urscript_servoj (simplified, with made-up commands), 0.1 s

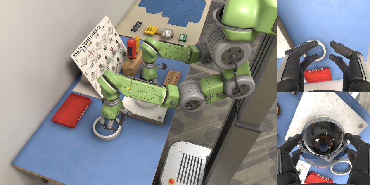R joints -37 -13 42 85 117 151 28, 376 22 123, 0 0 -100, -58 81 0, 102, tips 19 -60 147, 18 57 147, -18 58 147, -18 -60 147. L joints 20 -26 76 61 57 -144 -68, 435 326 169, 0 0 -100, 26 97 0, 27, tips 19 22 147, 18 -22 146, -18 -21 146, -18 22 147. Torso joints 843. Base. Camera 143 904 1042, 21 -66 -72, -95 -32 2
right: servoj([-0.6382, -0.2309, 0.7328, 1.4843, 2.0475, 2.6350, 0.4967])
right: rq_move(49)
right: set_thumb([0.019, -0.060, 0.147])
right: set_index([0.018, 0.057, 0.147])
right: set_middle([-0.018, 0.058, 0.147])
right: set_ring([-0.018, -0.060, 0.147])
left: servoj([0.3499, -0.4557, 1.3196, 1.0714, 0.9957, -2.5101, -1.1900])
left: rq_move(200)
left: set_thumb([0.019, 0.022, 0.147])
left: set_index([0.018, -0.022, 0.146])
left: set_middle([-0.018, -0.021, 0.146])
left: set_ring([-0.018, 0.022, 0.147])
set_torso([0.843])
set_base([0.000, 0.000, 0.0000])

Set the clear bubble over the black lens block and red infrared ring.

right: servoj([-0.6368, -0.2206, 0.6965, 1.5016, 2.0810, 2.6046, 0.5249])
right: rq_move(80)
right: set_thumb([0.018, -0.049, 0.149])
right: set_index([0.018, 0.038, 0.148])
right: set_middle([-0.018, 0.040, 0.148])
right: set_ring([-0.018, -0.041, 0.148])
left: rq_move(199)
left: set_thumb([0.019, 0.023, 0.146])
left: set_ring([-0.018, 0.021, 0.147])
set_base([0.000, 0.000, 0.0001])
